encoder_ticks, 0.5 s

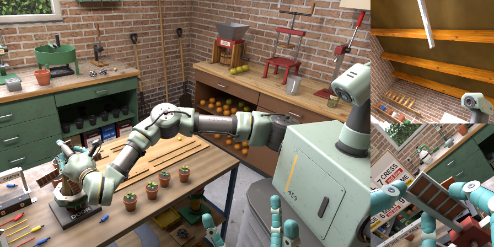R joints 95 24 -121 70 69 -130 -36, 700 -407 300, 44 -90 -2, -31 -13 -94, 44, tips 0 -41 149, 29 13 146, -18 5 147. L joints 15 22 -10 135 -30 35 -89, 338 119 475, 5 -56 83, -6 82 56, 142, tips 0 82 147, 71 -41 147, -71 -41 147. Torso joints 402. Base. Camera 557 378 813, -27 -84 -48, -96 28 5
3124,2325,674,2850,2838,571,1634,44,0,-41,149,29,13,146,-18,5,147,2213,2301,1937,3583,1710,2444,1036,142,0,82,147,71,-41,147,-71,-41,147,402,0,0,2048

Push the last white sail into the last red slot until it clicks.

3125,2324,676,2844,2841,582,1620,32,0,-38,148,28,14,146,-17,5,146,2216,2301,1935,3581,1710,2443,1036,142,0,82,147,71,-41,147,-71,-41,147,401,0,0,2048
